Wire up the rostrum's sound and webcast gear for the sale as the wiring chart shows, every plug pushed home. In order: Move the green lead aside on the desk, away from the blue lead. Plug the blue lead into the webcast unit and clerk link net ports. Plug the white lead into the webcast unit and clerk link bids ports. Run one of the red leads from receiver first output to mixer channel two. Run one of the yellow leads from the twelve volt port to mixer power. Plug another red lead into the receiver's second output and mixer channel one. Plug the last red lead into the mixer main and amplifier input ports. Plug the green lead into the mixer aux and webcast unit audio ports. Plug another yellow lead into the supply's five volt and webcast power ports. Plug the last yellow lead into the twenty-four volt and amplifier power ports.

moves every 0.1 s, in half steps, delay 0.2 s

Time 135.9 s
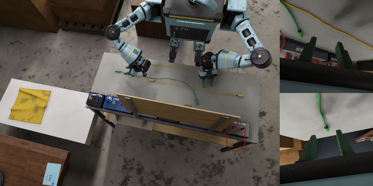C568 R427845430425564517477500403044e419765459 L578842388510579439599500515044e636762397

B500484501
B500488501
B500493500
hold
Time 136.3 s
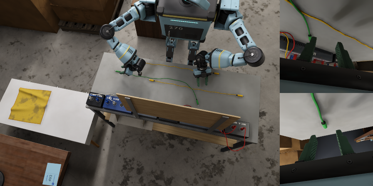C568 R419845431425564517478500403044e410765461 L571842391510579439599500516044e628762399

hold
hold
hold
hold
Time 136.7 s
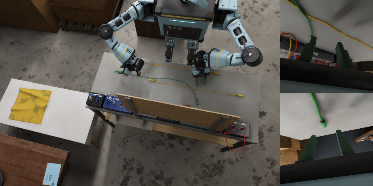C568 R417845432425564517478500403044e409765461 L568842391510579439599500516044e626762400

hold
hold
L496502487
L490506470
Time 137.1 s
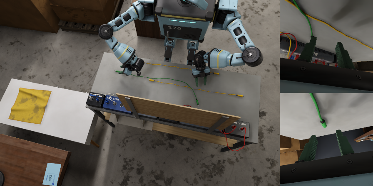C568 R417845432425564517478500403044e409765461 L568842391510579439599500516044e626762400

L482510443
L476514421
L476514419
L480510432
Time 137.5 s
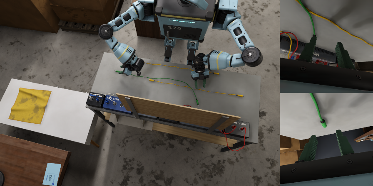C568 R417845432425564517478500403044e409765461 L566843385510579439599500516044e626762400

L487506453
L490504472
L496502487
hold
